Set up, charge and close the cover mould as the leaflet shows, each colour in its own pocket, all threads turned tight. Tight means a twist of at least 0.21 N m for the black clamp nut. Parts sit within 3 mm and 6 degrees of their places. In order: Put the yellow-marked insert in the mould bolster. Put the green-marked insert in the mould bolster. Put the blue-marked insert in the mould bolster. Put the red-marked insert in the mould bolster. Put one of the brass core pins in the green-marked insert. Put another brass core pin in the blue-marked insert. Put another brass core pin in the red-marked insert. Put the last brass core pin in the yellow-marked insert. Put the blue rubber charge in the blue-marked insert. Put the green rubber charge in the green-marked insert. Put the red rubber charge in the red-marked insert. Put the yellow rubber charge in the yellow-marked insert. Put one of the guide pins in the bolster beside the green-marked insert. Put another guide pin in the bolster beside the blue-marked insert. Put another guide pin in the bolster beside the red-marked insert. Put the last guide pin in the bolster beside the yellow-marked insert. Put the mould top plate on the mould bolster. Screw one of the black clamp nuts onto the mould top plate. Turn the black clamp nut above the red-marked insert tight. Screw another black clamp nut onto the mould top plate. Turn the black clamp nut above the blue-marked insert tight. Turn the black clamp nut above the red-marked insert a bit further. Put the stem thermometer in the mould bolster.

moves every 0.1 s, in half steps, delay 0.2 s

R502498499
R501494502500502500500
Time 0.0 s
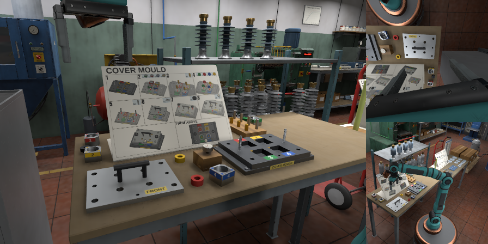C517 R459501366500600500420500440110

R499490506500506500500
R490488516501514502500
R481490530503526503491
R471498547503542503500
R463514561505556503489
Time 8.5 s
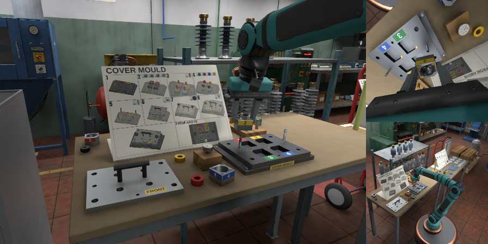C517 R552546413496598520401499486046

R584546553502464499500
R559546545502474500500
R538542531500482500500
R518532519
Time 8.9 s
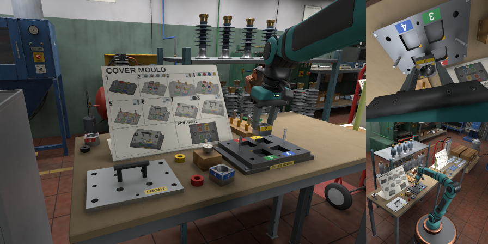C517 R567555422492598519406500465046

R506520508
hold
R500500498502500500500
hold
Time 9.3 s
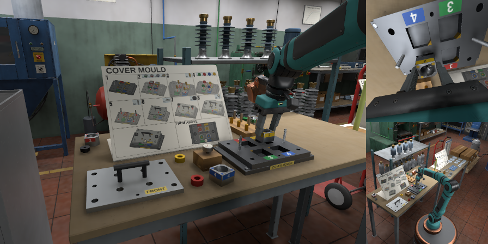C517 R569560424492598519408500461046

hold
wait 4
R499494498
hold
hold
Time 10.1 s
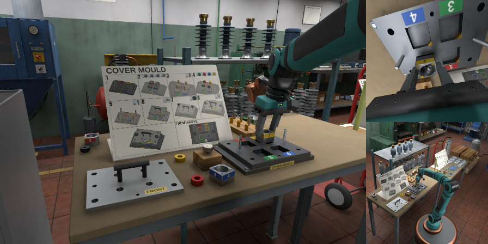C517 R569560424492598519408500461046

R500496498
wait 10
R500496498
R501500496
R501502496
R501506496
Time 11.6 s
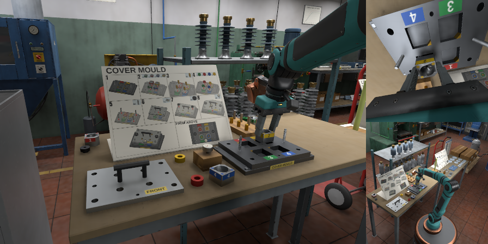C517 R569560424492598519408500461046

R500508498
R500508498
R500510498
R500510498
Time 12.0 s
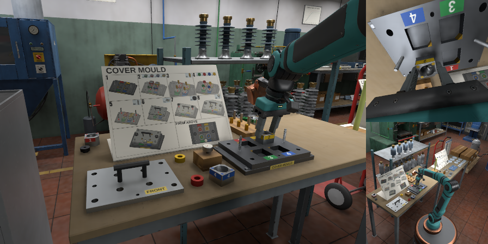C517 R569562424492598519408500461046

R500510498
R500510498
R500506498
hold
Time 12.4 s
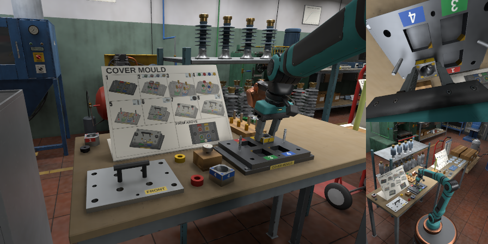C517 R569564424492598519408500461046

hold
R500500498500500500510
R500500498500500500509
hold
hold
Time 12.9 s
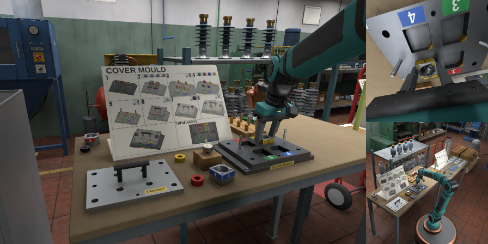C517 R569565424492598519408500461056

R500494498
R500486500500502500500
R501472504498508500500
R503458513498516500500
R506448526496526499500
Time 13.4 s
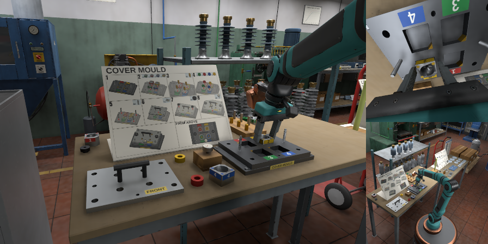C517 R569564424492598519408500461055

R509444539496534499500
R510446552494542499503
R513450560494544499500
R513458567494546499500
